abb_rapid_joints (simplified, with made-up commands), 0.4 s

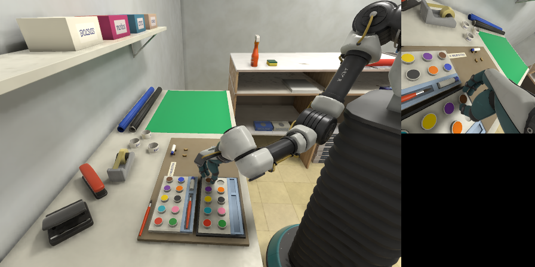R joints 29 1 67 -37 -97 90, 502 -346 896, 0 0 -100, -9 -100 0, 25, tips 15 26 124, 24 65 125, 7 66 126, -11 42 56, -22 42 51. Torso joints 441. Base. Camera 820 43 1374, -50 -69 -52, -80 60 -1
MoveAbsJ [28.6,0.9,66.8,-36.7,-97.0,90.4], v10, fine, tool0;
g_MoveTo 24.7;
Set_thumb [14.8,26.0,124.2];
Set_index [24.3,65.5,125.1];
Set_middle [6.8,65.8,125.6];
Set_ring [-10.5,42.2,55.9];
Set_little [-22.2,42.1,50.8];
Set_torso [440.7];
Set_base [0.0,0.0,0.0];

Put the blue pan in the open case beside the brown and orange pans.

MoveAbsJ [21.0,9.7,81.3,-28.8,-101.8,85.1], v200, fine, tool0;
g_MoveTo 32.0;
Set_thumb [15.0,23.8,124.2];
Set_index [24.2,70.5,125.5];
Set_middle [6.8,70.7,125.6];
Set_ring [-10.5,40.2,61.9];
Set_little [-21.5,39.7,57.3];
